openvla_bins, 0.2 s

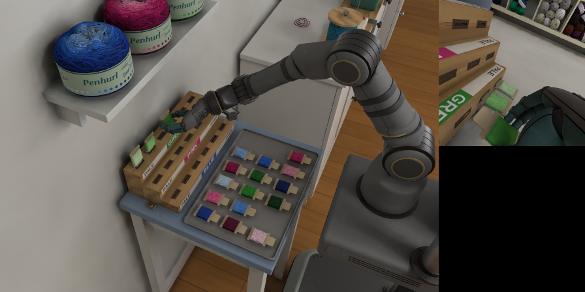R -132 -65 1089, -84 -1 55, -42 66 -63, 30, tips 12 18 104, 18 60 105, 3 60 105. Base. Camera 922, 0 -68 -74

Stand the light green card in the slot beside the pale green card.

120 130 133 138 113 140 47 128 128 128 128 128 128 128 128 128 128 128 128
